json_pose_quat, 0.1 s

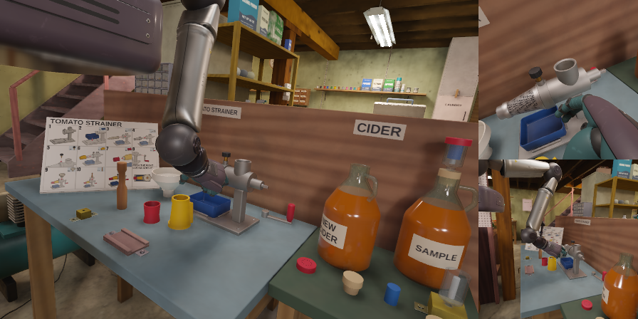R 460 107 898, 34 71 -62, 85 -51 -11, 76, tips 15 1 124, 23 92 126, 6 92 126, -10 40 66, -22 39 59. Camera -37 -335 1110, 82 53 -21, 56 -82 9
{"arm": {"position": [0.460, 0.107, 0.898], "rotation": [0.257, -0.795, -0.425, -0.350], "gripper": 0.076, "thumb": [0.015, 0.001, 0.124], "index": [0.023, 0.092, 0.126], "middle": [0.006, 0.092, 0.126], "ring": [-0.010, 0.040, 0.066], "little": [-0.022, 0.039, 0.059]}}

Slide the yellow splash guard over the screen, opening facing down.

{"arm": {"position": [0.454, 0.108, 0.888], "rotation": [0.261, -0.743, -0.527, -0.318], "index": [0.024, 0.092, 0.126], "ring": [-0.010, 0.040, 0.065], "little": [-0.021, 0.039, 0.059]}}
